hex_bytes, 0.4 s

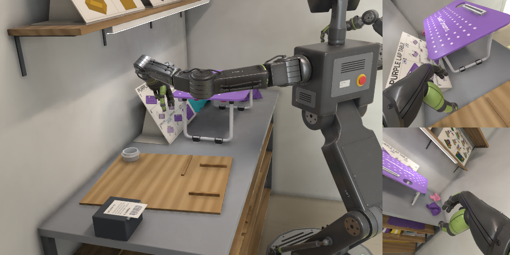R 664 358 1996, -39 88 26, -73 -47 49, 31, tips 15 24 124, 24 69 125, 6 69 125, -10 40 66, -21 39 59. L -127 528 1611, 18 97 -14, -26 -9 -96, 78, tips 15 -1 124, 24 -93 125, 6 -93 125, -10 -40 66, -21 -39 60. Base. Camera 742, -2 36 93, 100 5 0

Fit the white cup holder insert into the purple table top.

8047FE7FD800800800AEF8008008008008008008008008008008008008008008005819C794E8A66F94A72FD800800800800800800800800800800800800800800800800800800
